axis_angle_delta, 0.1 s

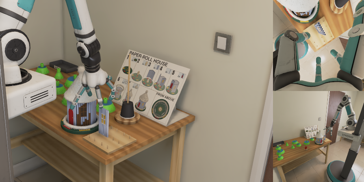R 466 -39 221, 31 5 -95, -9 -99 -8, 82, tips 0 -50 147, 113 -36 129, 29 39 147, -28 39 147, -113 -36 129. Base. Camera -641 -921 840, 78 49 -38, 55 -83 5

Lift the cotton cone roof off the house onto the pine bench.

position: 2.0 3.9 2.1; rotation: -0.85 -0.43 -0.32 6.3; gripper: 8.2; thumb: 0.0 0.1 -0.1; index: 0.0 -0.1 0.0; middle: -0.1 0.0 0.0; ring: 0.0 0.0 -0.1; little: 0.0 -0.1 0.0
